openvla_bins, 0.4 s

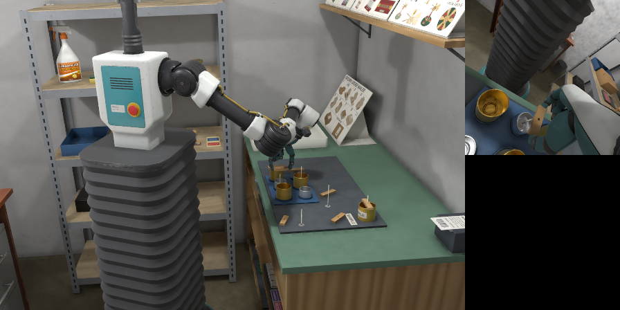R 191 46 1869, 4 93 37, -100 3 2, 36, tips 15 12 124, 15 80 126, 6 45 65, -10 42 57, -22 41 52. Base. Camera 850, -3 -93 -37

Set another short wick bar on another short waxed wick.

126 133 128 127 118 123 55 128 128 128 128 128 128 128 128 128 128 128 128 128 128 128 128 128 128
